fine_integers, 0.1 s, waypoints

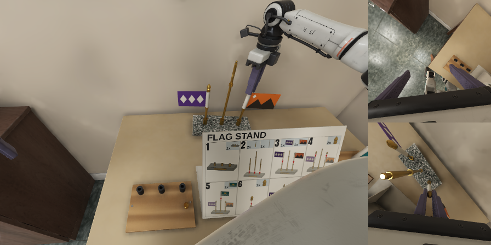R 490 -525 234, 1 0 -100, 26 -96 1, 16. L 398 223 371, 1 -1 -100, 35 -94 1, 128. Base. Head -28 46. Camera 140 -37 605, 61 -33 -72, -47 -88 0
49040,-52500,23376,31101,4152,157,1555,39809,22339,37069,30848,5528,97,12800,0,0,0,-4890,8042

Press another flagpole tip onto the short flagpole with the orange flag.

48998,-52588,22760,31120,4157,-26,3434,39906,22207,37025,30948,5341,-4,12800,35,-1,-2,-4873,8033
